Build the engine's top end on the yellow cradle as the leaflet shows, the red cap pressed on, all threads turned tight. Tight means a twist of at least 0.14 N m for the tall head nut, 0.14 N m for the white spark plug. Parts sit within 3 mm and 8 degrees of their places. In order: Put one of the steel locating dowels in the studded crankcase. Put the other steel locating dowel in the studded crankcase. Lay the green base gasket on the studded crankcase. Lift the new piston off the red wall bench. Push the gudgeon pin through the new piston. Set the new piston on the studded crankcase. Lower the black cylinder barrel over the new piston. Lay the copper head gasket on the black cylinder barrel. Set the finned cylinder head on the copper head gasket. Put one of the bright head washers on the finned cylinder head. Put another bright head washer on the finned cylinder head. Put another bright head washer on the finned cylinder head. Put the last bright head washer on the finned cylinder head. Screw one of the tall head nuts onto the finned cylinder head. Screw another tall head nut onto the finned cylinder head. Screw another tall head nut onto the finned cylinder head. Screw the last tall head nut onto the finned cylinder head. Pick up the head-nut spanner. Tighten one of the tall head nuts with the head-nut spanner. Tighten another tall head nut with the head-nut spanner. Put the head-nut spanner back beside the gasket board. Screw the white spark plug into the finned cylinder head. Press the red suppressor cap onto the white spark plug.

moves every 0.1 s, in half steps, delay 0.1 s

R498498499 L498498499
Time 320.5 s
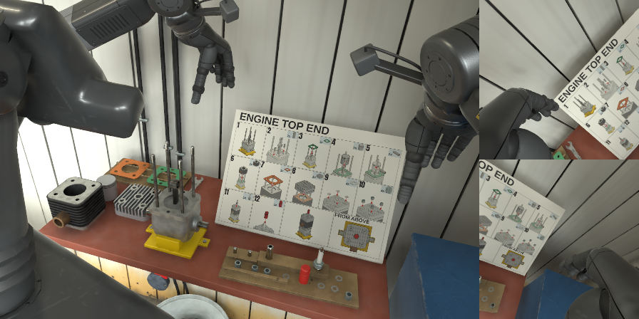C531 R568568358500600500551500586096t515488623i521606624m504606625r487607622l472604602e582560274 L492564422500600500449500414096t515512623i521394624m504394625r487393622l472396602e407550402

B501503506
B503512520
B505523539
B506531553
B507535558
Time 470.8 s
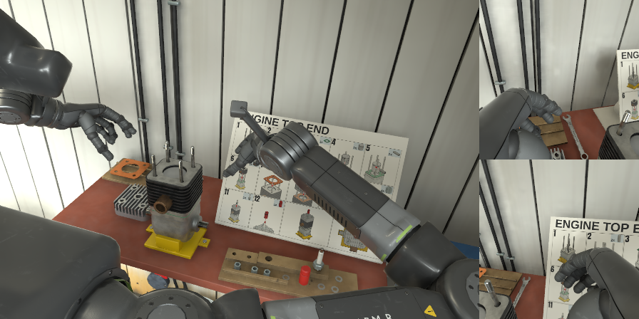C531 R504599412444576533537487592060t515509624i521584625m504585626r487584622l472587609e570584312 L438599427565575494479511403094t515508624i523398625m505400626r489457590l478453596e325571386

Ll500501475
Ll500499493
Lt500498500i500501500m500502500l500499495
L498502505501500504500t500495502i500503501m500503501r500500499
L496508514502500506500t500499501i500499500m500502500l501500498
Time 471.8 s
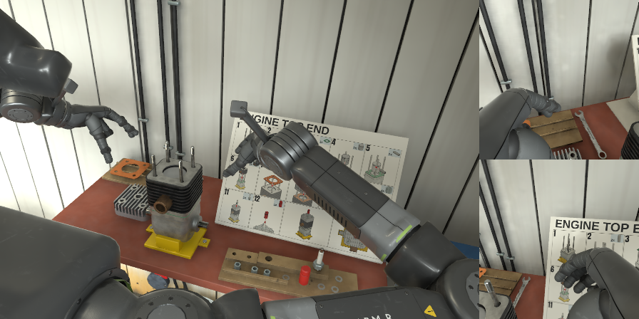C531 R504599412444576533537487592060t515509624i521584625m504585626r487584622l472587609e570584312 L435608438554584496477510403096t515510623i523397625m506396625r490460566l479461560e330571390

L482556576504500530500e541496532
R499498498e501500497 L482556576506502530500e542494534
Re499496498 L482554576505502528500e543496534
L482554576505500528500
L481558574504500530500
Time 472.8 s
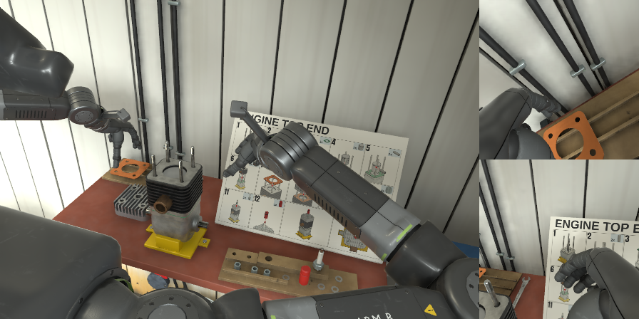C531 R504599412444576533537487592060t515509624i521584625m504585626r487584622l472587609e570584312 L425638477507600500472502404096t515510623i523397625m506396625r490460566l479461560e353573405

L493514523503500509500
L495504510
hold
hold
L499498498
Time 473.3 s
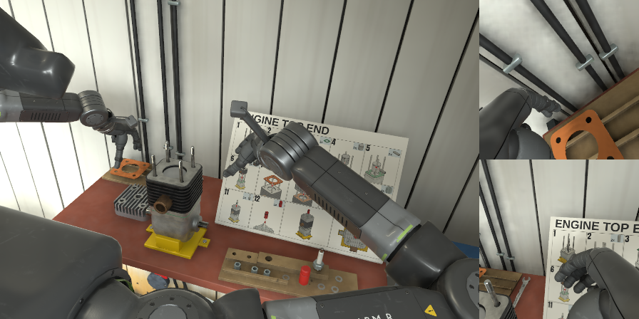C531 R504599412444576533537487592060t515509624i521584625m504585626r487584622l472587609e570584312 L423642483500600502472502404096t515510623i523397625m506396625r490460566l479461560e359574407

L499500498
L499508498
L499518498
L499532498
L499542498
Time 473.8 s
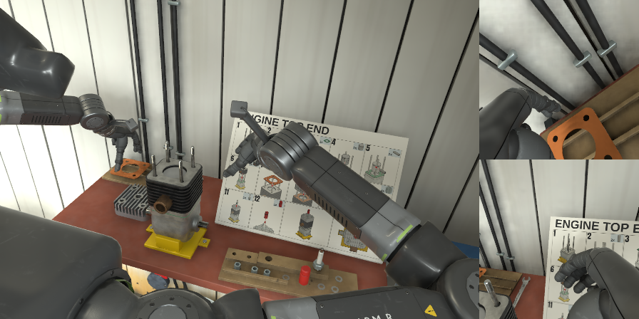C531 R504599412444576533537487592060t515509624i521584625m504585626r487584622l472587609e570584312 L423646483500600502472502404096t515510623i523397625m506396625r490460566l479461560e359577407

L499536498
L497522499
L499508498
hold
hold
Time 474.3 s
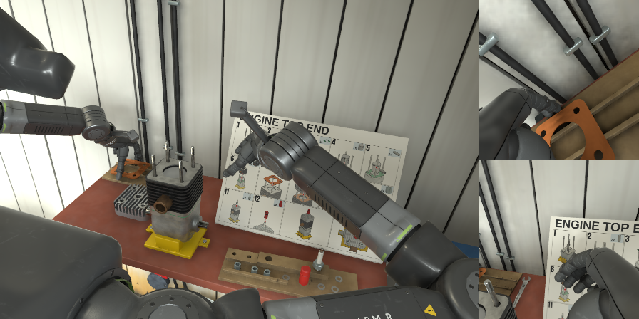C531 R504599412444576533537487592060t515509624i521584625m504585626r487584622l472587609e570584312 L423652483500600502472502404096t515510623i523397625m506396625r490460566l479461560e360580408

Lt500496501i501501500m500502500
Lt500494501i501503500m500505500
hold
Lt500500501i500496499m500505500
Lm500505500
Lm500501500
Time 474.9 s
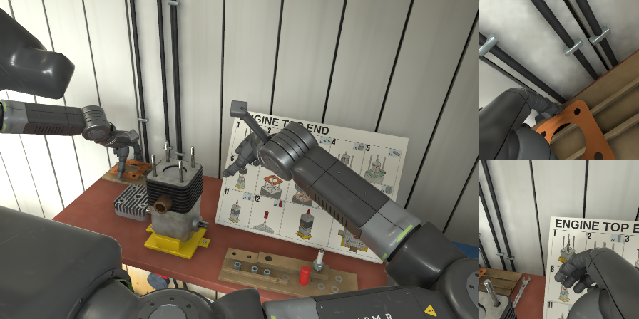C531 R504599412444576533537487592060t515509624i521584625m504585626r487584622l472587609e570584312 L423652483500600502472502404093t515508624i524400626m506401625r490460566l479461560e360580408

Lt500495501i499500500m500501500r500500499l500499499
Li500501500r500500497l500500498
Li500502500m500503500l500500497
Lr500500497
Lm500505501r500499498l500499498
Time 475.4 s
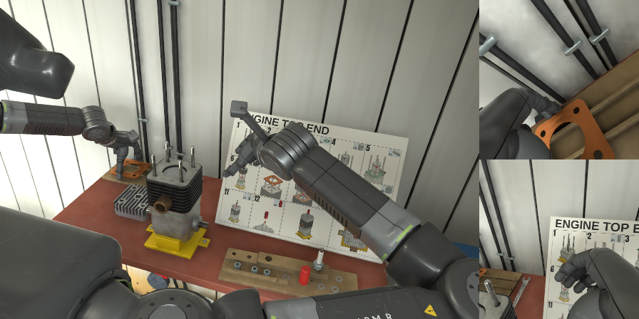C531 R504599412444576533537487592060t515509624i521584625m504585626r487584622l472587609e570584312 L423652483500600502472502404092t515507624i523400626m506401625r490460563l479461557e360580408

Lm500503500r500499498
Ll500499499
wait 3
L499494498
L499492498
L499490498
L499484498t499495501l501500499
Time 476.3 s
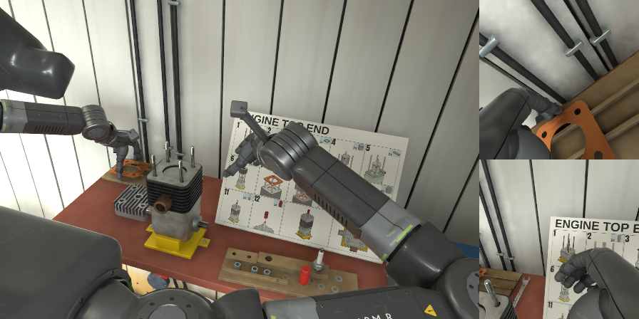C531 R504599412444576533537487592060t515509624i521584625m504585626r487584622l472587609e570584312 L423651483500600502472502404089t515506624i523402627m506403625r490459561l478460555e360579408

L497478499i501498499m500502500
L497474499t500497500i500498499
L499474498t501498500
L499482498t501501499i500494498m500503500r500501505l500501505
Lt501498499i501496498m500506500
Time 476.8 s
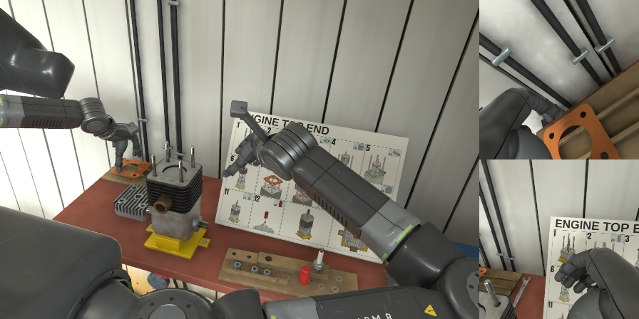C531 R504599412444576533537487592060t515509624i521584625m504585626r487584622l472587609e570584312 L423646483500600502472502404082t515502625i523404627m506405625r490459561l479460555e359577407

Lt500497499i501497498r500500504
Lt500495500i501497498m500505500
Lt500494500i500497498m500505500
Lt500493500i500496498m500505500
Lt500494500i500492497m500505500
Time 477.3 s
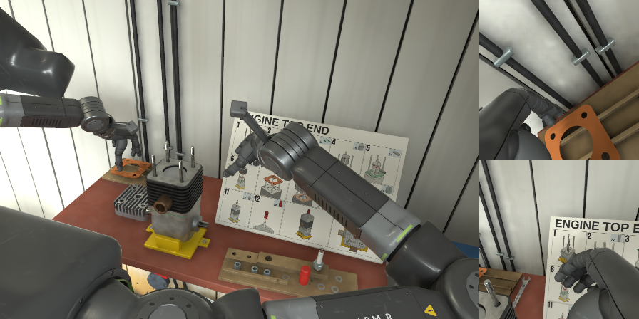C531 R504599412444576533537487592060t515509624i521584625m504585626r487584622l472587609e570584312 L423646483500600502472502404070t515495624i523405627m506414625r490460566l479461560e359577407

Lt500494500m500505500
L499494498t500510500i501498498m500488500
L499486498t500517500i500496499m500481500
L497480499t500518499i500496499m500481500
L497480499
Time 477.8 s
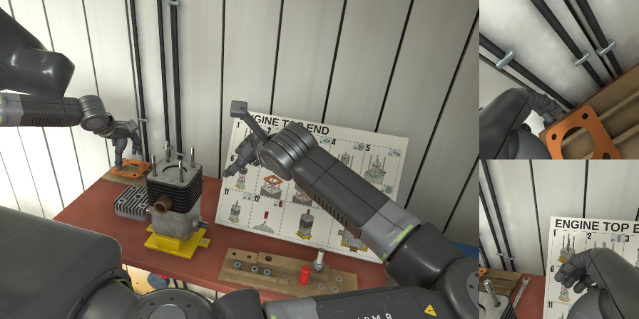C531 R504599412444576533537487592060t515509624i521584625m504585626r487584622l472587609e570584312 L423644483500600502472502404093t515507624i524398625m506400625r490460566l479461560e358576407

L499482498
Lt500501500
hold
hold
hold
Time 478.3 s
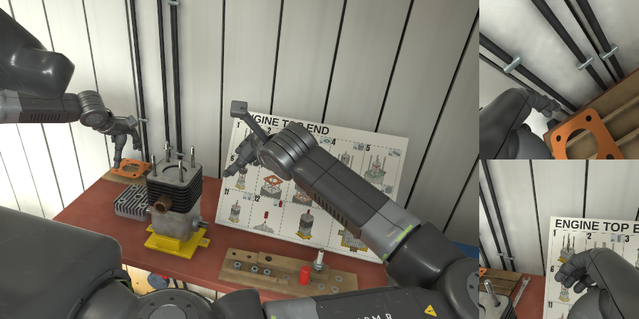C531 R504599412444576533537487592060t515509624i521584625m504585626r487584622l472587609e570584312 L423642483500600502472502404096t515510624i524397625m506396625r490460566l479461560e358576407

L500508500
L500520500
L500536500497502499500
L498542501
L498536501
L499522498
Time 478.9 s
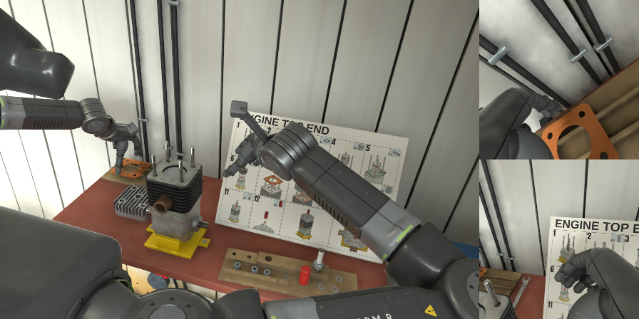C531 R504599412444576533537487592060t515509624i521584625m504585626r487584622l472587609e570584312 L423650483500600500471501404096t515510624i524397625m506396625r490460566l479461560e360580408

L499508498
hold
hold
Lt500497501i500502500m500503500
Lt500495501i500504500m500505500
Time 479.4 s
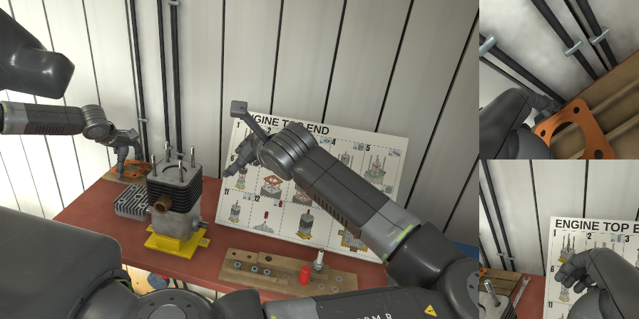C531 R504599412444576533537487592060t515509624i521584625m504585626r487584622l472587609e570584312 L423652483500600501471501404096t515510624i523398625m506397625r490460566l479461560e360581408

Li500503500m500505500
Lt500501500i500496499m500505500
Lm500505500
Lt500497501m501500500
Lt500492502i500499500m500501500r500500499l500500499
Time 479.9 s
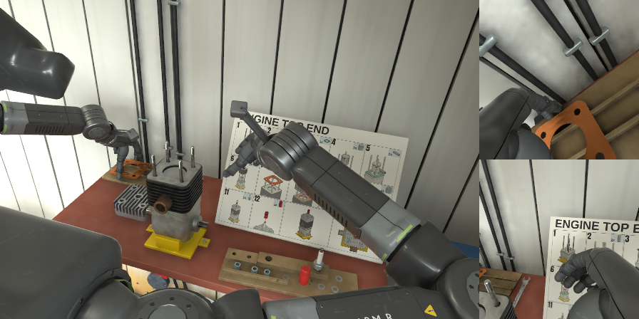C531 R504599412444576533537487592060t515509624i521584625m504585626r487584622l472587609e570584312 L423652483500600501471501404095t515510624i523397625m506403625r490460566l479461560e360581408

Li500501500r500500497l500500497
Lt500494501
Lm500504500r500500497
Lt500497500r500499498l501499498
Lr500499498
hold
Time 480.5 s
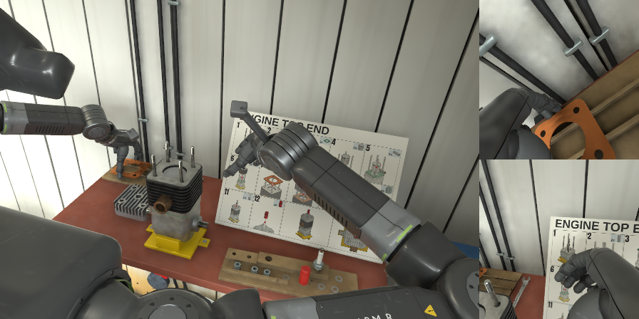C531 R504599412444576533537487592060t515509624i521584625m504585626r487584622l472587609e570584312 L423652483500600501471501404092t515506624i523398625m506401625r490459562l479460556e360581408

hold
L499496498
L499494498
L499492498
L499490498t499495501i500502501m500505501
L499484498
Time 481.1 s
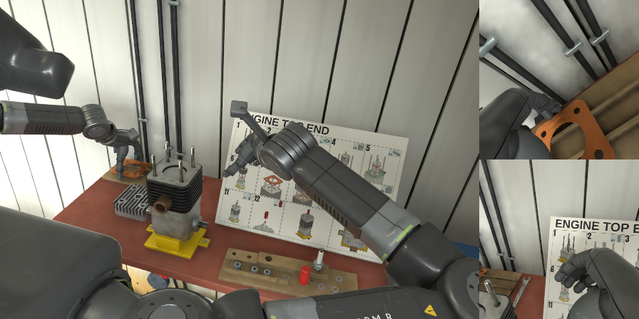C531 R504599412444576533537487592060t515509624i521584625m504585626r487584622l472587609e570584312 L423651483500600501471501404091t515506624i523398625m506402625r490459561l479460555e360581408

L497478499t500495501e502484499
L497472499
L499472498
L499484498t500502499i500498499m500501499r500501505l500501504
Lt500499499i500501499m500504499
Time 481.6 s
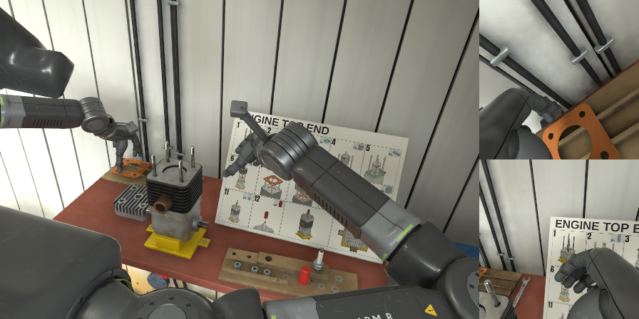C531 R504599412444576533537487592060t515509624i521584625m504585626r487584622l472587609e570584312 L423647483500600501471501404083t515501625i523400626m506406626r490459561l479460555e359578407

Li500500499m500504500
Lt500496500i501499499m500505500
Lt500495500i501497498m500505500
Lt500503500i501497498m500493500
L499492498t500511500i500493498m500486500
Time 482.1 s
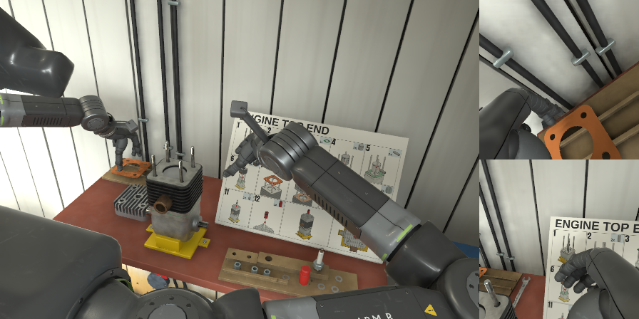C531 R504599412444576533537487592060t515509624i521584625m504585626r487584622l472587609e570584312 L423646483500600501471501404074t515498624i523405627m506412625r490460566l479461559e359577407

L499484498502500499500t500513499i500491497m500485500
L499478498
L499480498
L499486498
hold
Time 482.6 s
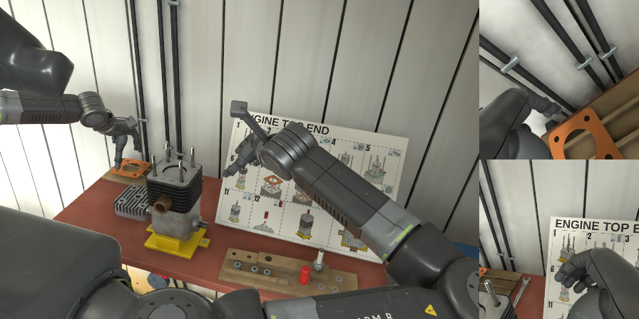C531 R504599412444576533537487592060t515509624i521584625m504585626r487584622l472587609e570584312 L424642483501600501471502404096t515510624i523401626m506396625r490460566l479461559e359576407

hold
hold
L499508498
L499520498501498502500
L498536501
L498544501
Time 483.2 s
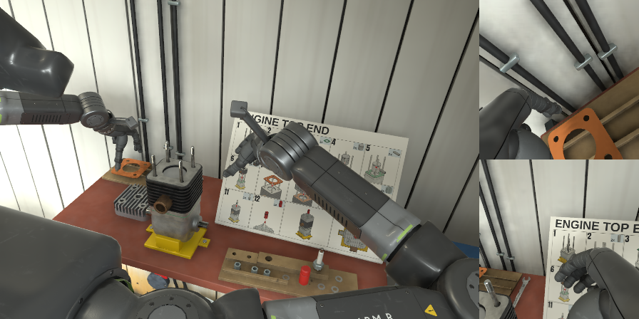C531 R504599412444576533537487592060t515509624i521584625m504585626r487584622l472587609e570584312 L424645483500600502472501404096t515510624i523401626m506396625r490460566l479461559e360578408

L500536500
L499522498
hold
Li501495498
L499498498i501494498
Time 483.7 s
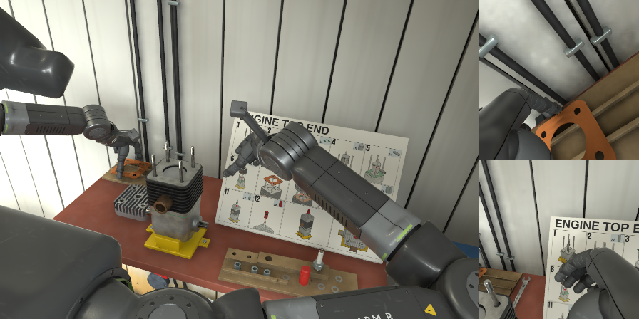C531 R504599412444576533537487592060t515509624i521584625m504585626r487584622l472587609e570584312 L423652483500600502472501404096t515510624i523400626m506396625r490460566l479461559e360581408

Lt500492501i500500499m500505500
hold
Lt500495501i500501500m500505500
Lt500500501i500496499m500505500
Lt500495501m500501500
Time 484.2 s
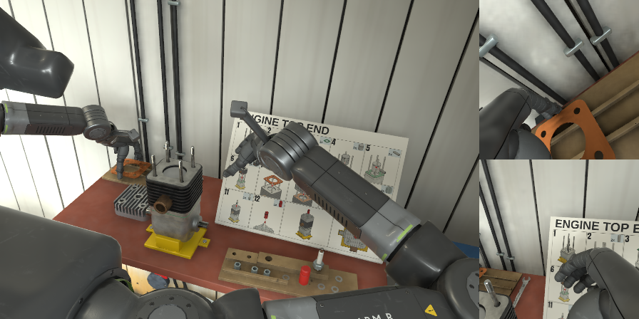C531 R504599412444576533537487592060t515509624i521584625m504585626r487584622l472587609e570584312 L423652483500600502472501404092t515508624i523401626m506401625r490460566l479461559e360581408

Lt500491501i500497499r500500498l500500499
Lr500500497l500500497
Lt500495500i500501500m500504500
Lt500497501r500500497
Lr500499498l500499498
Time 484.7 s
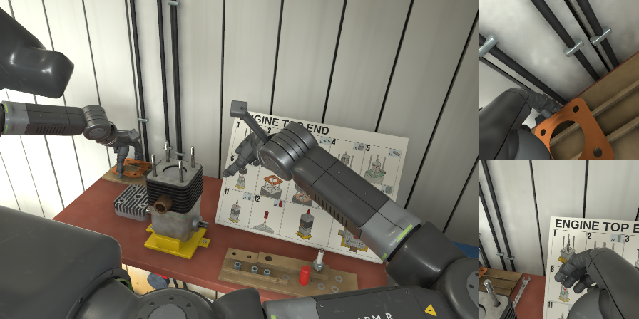C531 R504599412444576533537487592060t515509624i521584625m504585626r487584622l472587609e570584312 L423652483500600502472501404091t515505624i523398625m506399625r490460563l478461557e360581408

hold
hold
L499496498
L499494498
L499492498
L499490498
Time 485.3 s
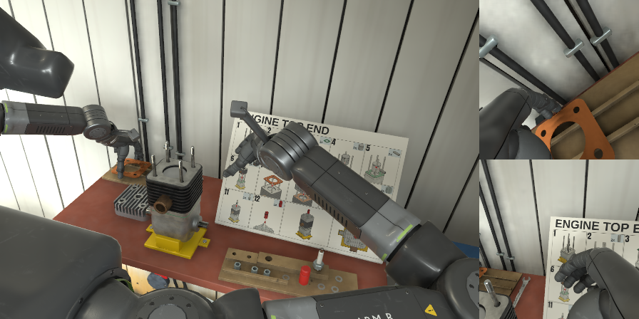C531 R504599412444576533537487592060t515509624i521584625m504585626r487584622l472587609e570584312 L424652483500600502472501404091t515505625i523398625m506400625r490459561l478460555e360581408

L497484499r500500499
L497478499t500496500i500501500e503484501
L499474498
L501474497t500497500i500501501
L499482498t500502499i500502500m500503500r500501505l501501505
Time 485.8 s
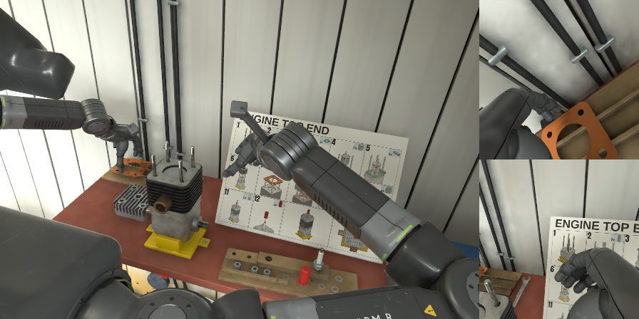C531 R504599412444576533537487592060t515509624i521584625m504585626r487584622l472587609e570584312 L424647483500600502472502404083t515499625i523399625m506403625r490459561l478460555e360578408

Lt500498499i500505500m500505500
Li500503499m500505500
Lt499496500i501503500m500505500
Lt499494500i501504500m500505500
Li500505500m500505500
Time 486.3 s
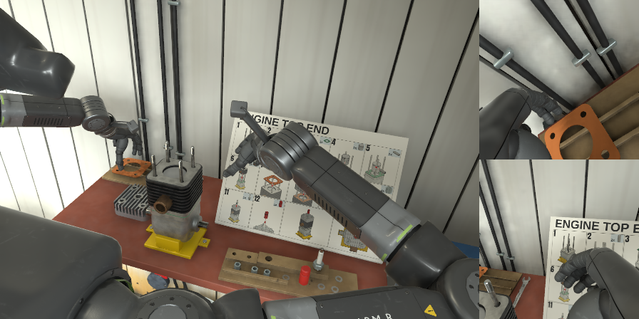C531 R504599412444576533537487592060t515509624i521584625m504585626r487584622l472587609e570584312 L424646484500600502472501404073t515495624i524405626m506411625r490460566l479461560e360577408

L499496498t500506500i499500500m501494500
L499490498t500514500i500492500m501487500
L499482498t500516499i500491500m500485500
L499478498
L497480499i500496499
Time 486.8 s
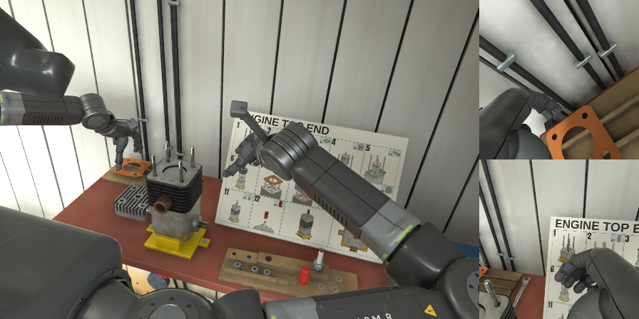C531 R504599412444576533537487592060t515509624i521584625m504585626r487584622l472587609e571584312 L424643483500600502472501404096t515509624i524399625m506398625r490460566l479461560e359576407

hold
L497494499i500498500m500499500
hold
hold
L500508500499498498500
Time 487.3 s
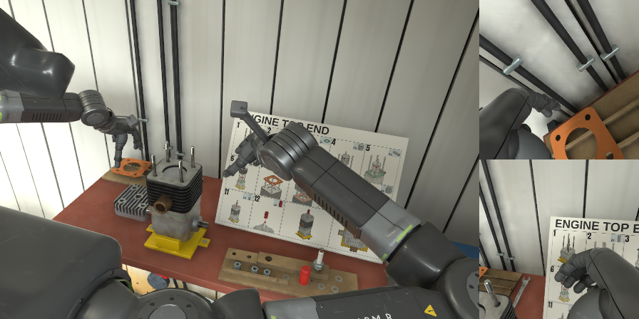C531 R504599412444576533537487592060t515509624i521584625m504585626r487584622l472587609e570584312 L423642483500600502472501404096t515510623i524396625m506396625r490460566l479461560e359576407

L500520500
L501536502500498500500
L501542502
L501536502
L500522500
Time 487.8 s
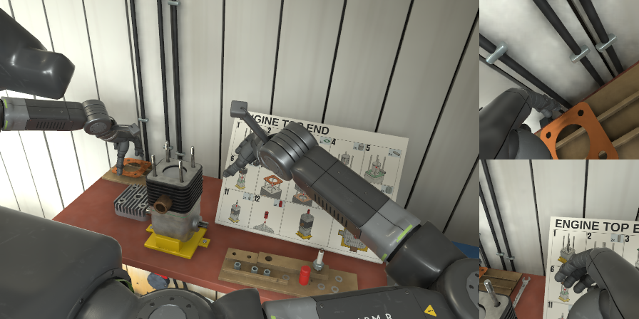C531 R504599412444576533537487592060t515509624i521584625m504585626r487584622l472587609e570584312 L424651484500600501473501404096t515510623i524396625m506396625r490460566l479461560e361580408

hold
hold
L499498498
Lt500492501i500506500m500505500
hold
Lt500493501i500505500m500505500
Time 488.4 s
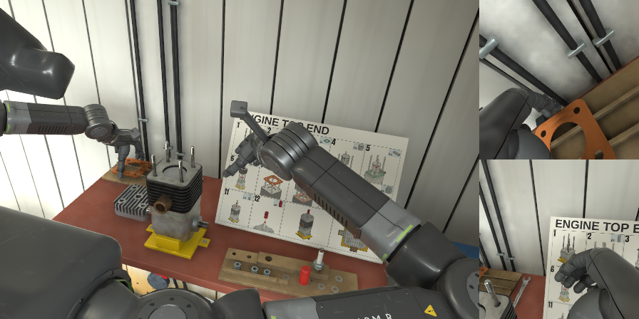C531 R504599412444576533537487592060t515509624i521584625m504585626r487584622l472587609e571584312 L424652484500600501473501404096t515508624i524398625m506397625r490460566l479461560e361581408

Lt500498500i500502500m500501500
Lt500494501i500504501m500502500r500499499l500500499
Lr500500498l500500497
Lr500500497
Lr500500497
Ll500499498
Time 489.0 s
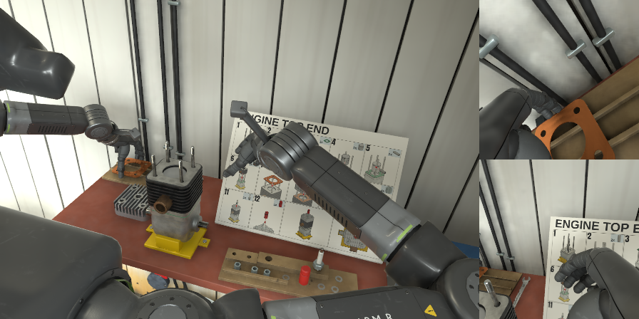C531 R504599412444576533537487592060t515509624i521584625m504585626r487584622l472587609e570584312 L424652484500600501473501404091t515506624i524400625m506400625r491460563l479461557e361581408

hold
Lt501494501r499499499
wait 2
L499496498
L499494498
L499492498
L499490498
L499484498
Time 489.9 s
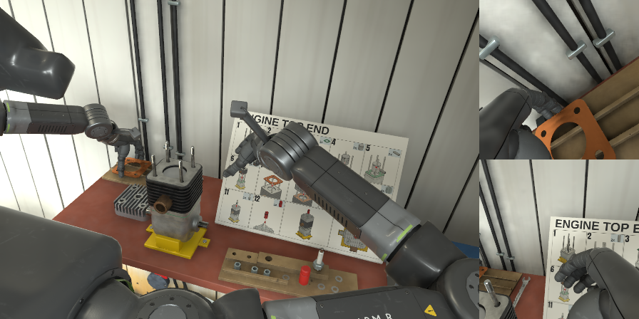C531 R504599412444576533537487592060t515509624i521584625m504585626r487584622l472587609e571584312 L424651484500600501473501404090t515505624i524401625m506400625r490459561l478460556e361581408

L497478499t500495501i500504501m500503501r500500499e499486498
L497474499t500496500m500503500e499482498
L499474498i500502500l500500499
L499484496i500502500m500504500r500501505l500501504
Lt499497499i500502499m500505500
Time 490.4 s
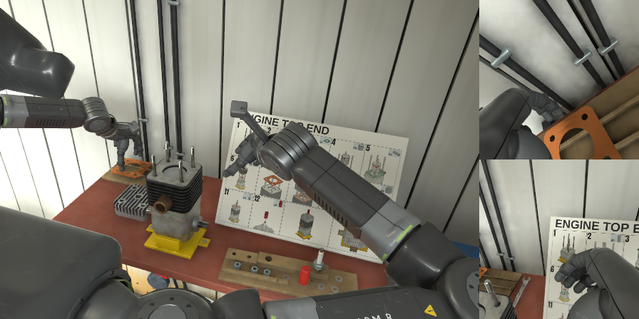C531 R504599412444576533537487592060t515509624i521584625m504585626r487584622l472587609e571584312 L424647484500600501473501404078t516498625i524406626m506404625r490459561l478460555e361578408

Lt499496500i500503500m500505500
Lt500496500i500503500m500505500
Lt500495500i500505500m500505500
Lm500505500
Lt500501500i500501500m500501500
